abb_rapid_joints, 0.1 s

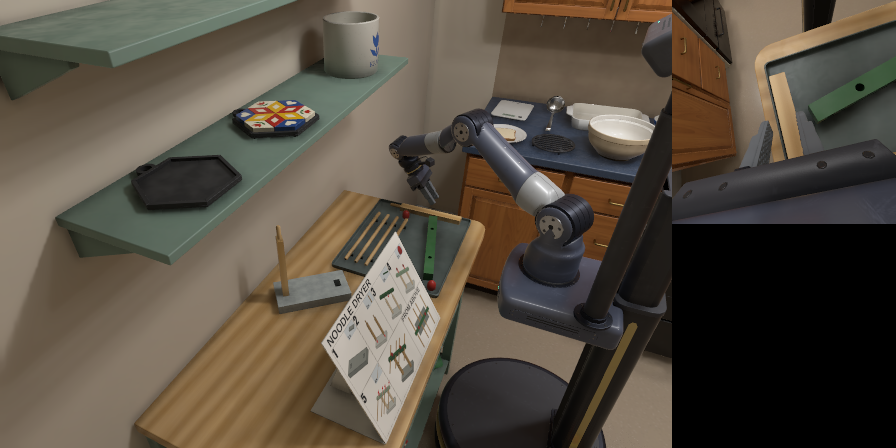R joints 27 71 45 -16 98 -24, 479 -284 931, -61 1 -79, 1 100 1, 33. Torso joints 582. Base. Camera 142 1182 1865, 37 -73 -58, -90 -44 -2
MoveAbsJ [27.3,71.2,44.8,-15.7,98.3,-24.4], vmax, fine, tool0;
g_MoveTo 33.0;
Set_torso [581.8];
Set_base [0.0,0.0,0.0];

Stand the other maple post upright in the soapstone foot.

MoveAbsJ [27.5,72.2,46.7,-15.7,95.5,-23.7], vmax, fine, tool0;
g_MoveTo 32.5;
Set_base [0.0,0.1,0.0];
